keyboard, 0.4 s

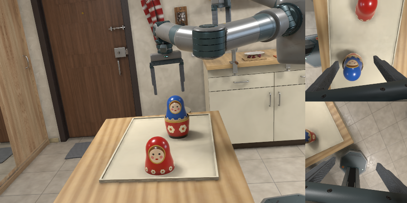R 359 150 1672, 0 100 0, 65 0 76, 128. L 35 346 1290, 1 100 0, -100 1 -6, 108. Base. Camera 1461, -3 29 96, 99 11 0

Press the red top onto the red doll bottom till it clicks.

L> a27 f20 s82
